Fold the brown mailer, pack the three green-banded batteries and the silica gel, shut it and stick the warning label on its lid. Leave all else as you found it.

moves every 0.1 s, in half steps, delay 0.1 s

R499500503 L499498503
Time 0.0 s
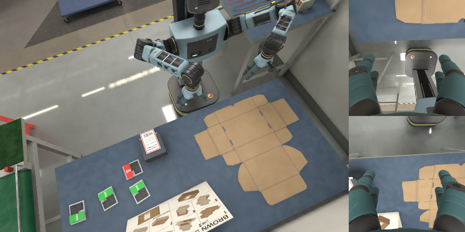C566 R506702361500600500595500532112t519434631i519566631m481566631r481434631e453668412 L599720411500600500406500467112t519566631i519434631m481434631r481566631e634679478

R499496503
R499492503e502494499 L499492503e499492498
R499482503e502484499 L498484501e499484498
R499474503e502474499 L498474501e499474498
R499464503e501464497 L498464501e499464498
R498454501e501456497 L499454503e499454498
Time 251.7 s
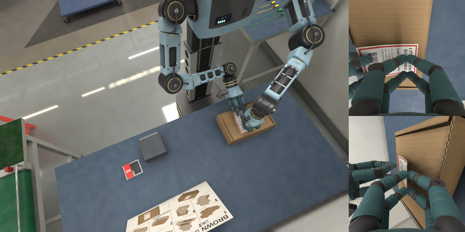C566 R568723353529551419482586548000t519494631i519506630m481506630r481494630e483675373 L575722335500600500534500406000t519506631i519493630m481495631r481508631e619647395

hold
Ri500493497m500492496
R499498503
Li500504499
L501508502m500503498
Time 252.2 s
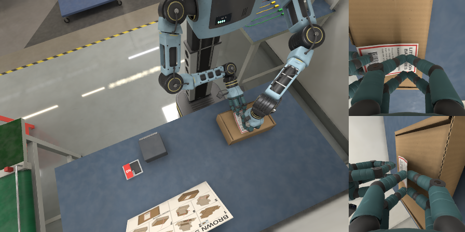C566 R568723353529551419482586548000t519494630i519506630m481506630r481494630e483675373 L575722335500600500534500406000t519506631i519493630m481495631r481508631e619647395

L501520502r500497498
L502534504
L502540504
L499534503
L499522503
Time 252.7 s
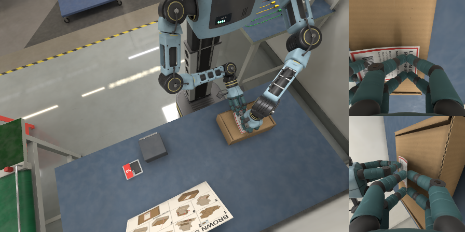C566 R568723353529551419482586548000t519494630i519506630m481506630r481494630e483675373 L575727335500600500534500406000t519506631i519493631m481495630r481508630e617649396

Lt500499499
Lt500488494i500519489m500519489r500480490
R501500502502500499500 Lt500477486i500533476m500533475r500466476
Lt500472480i500539466m500539465r500460466
Lr500461467
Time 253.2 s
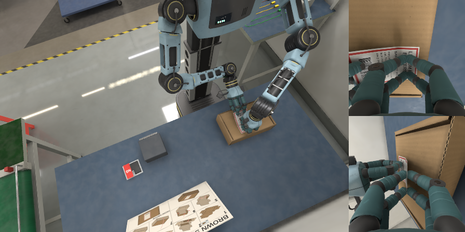C566 R568723353529551419482586548000t519494630i519507630m481506630r481494630e483675373 L575728335500600500534500406000t519504629i519495629m481496629r481506629e616650396

Lt500474481m500539466
Rt500503499i500496498m500496498r500504498 Li500539467
Rt499500500i500501500m500499500r500499500 Lr500461467
Rt500498500i500502500m500502500r500498500 Lt499473482m500540466
Rt500496500i500504500m500504500r500496500
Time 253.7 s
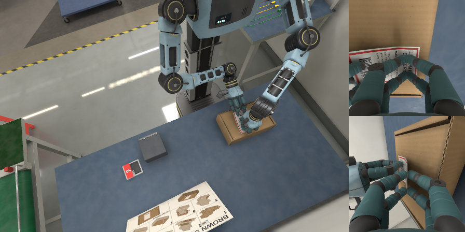C566 R568723353529551419482586548000t518494631i519508631m481507630r481493631e483675373 L575728335500600499534500406000t519504629i519495629m481496629r481506629e616650396

Rt500492500i500507500m500508500r500493500
Ri500506500m500509500 Lr500460467
Rm500508500
Rm500506500
hold
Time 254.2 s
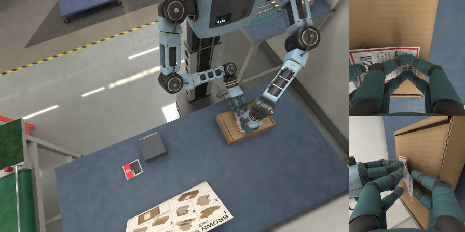C566 R568723353529551419482586548013t518485631i519515631m481517631r481486631e483675373 L575728335500600499534500406000t518504629i519495629m481497630r481506629e617650396

hold
hold
Rm500499500
Rm500498500
hold
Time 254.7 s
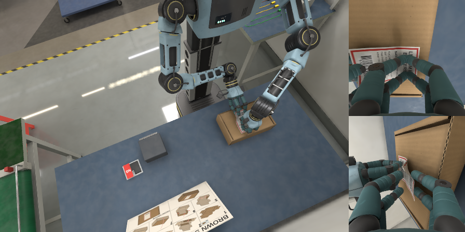C566 R568723353529551419482586548014t518485631i519515631m481519631r481485631e483675373 L575728335500600499534500406000t518504629i519495629m481497630r481506630e617650396

R496498506m500498500
R494498516m500498500
R492498521m500497500
hold
R496498517500498500500
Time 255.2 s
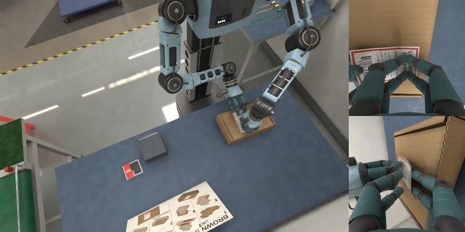C566 R567723354529551419483586548014t518485631i519515631m481517632r481485631e483676373 L575728335499600500534500406000t518504629i519495630m481496630r481505630e617650396

Lm500540465
hold
Rm500497498
R498498512
R497498519
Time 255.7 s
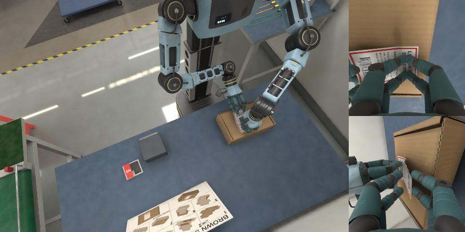C566 R567723356529551419482586548014t518485631i519515631m481516632r481485631e483676373 L575728335499600500534500406000t518504629i519495630m481496630r481505630e617650396

R492498527e500502500
R491498534m500498498 Lt500478486i500534474m500534473r500466474e494496496
R490498533 Lt500484490i500527482m500527481r500474482
Rm500501500 Lt500490494i500518489m500519488r500482489
Lt500497498i500509496m500509495r500491496
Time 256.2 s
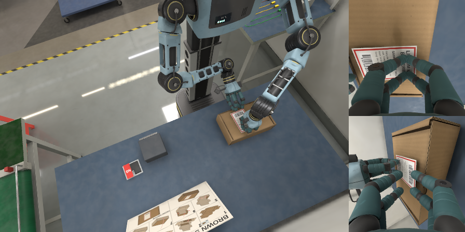C566 R566723360529551419482586548014t518485631i519515631m481514630r481485631e482676374 L575728335499600499534500406000t518504629i519494630m481496630r481506630e617650395

Lt500495498i500510495m500511494r500489495
R501500502 Lt500483490i500526482m500527481r500473482
Lt500473481i500538467m500539465r500462467
Li500538467r500461467
R491496510 L502498504t500477485i500535472m500536471r500465472
R476488526 L501482506t500491494i500518488m500518487r500482488
R447478529 L496470515t500509501i500494500m500493500r500505500
